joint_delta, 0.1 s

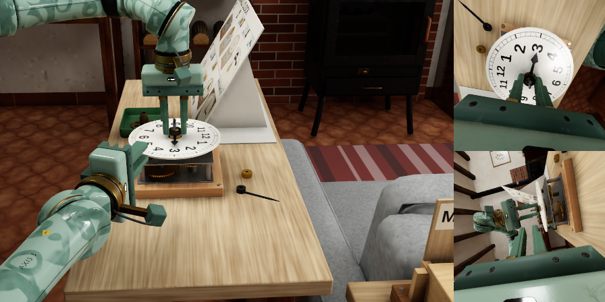R joints 55 50 -72 126 -124 0 -92, 446 -1 909, 33 94 1, -1 1 -100, 14. L joints 104 38 -89 108 127 -112 16, 500 153 886, 0 0 -100, -100 -1 0, 23. Torso joints 209. Base. Camera 534 -768 1304, 7 89 -46, 100 -7 1

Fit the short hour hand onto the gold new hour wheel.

L500500499501500501505513 B500500500
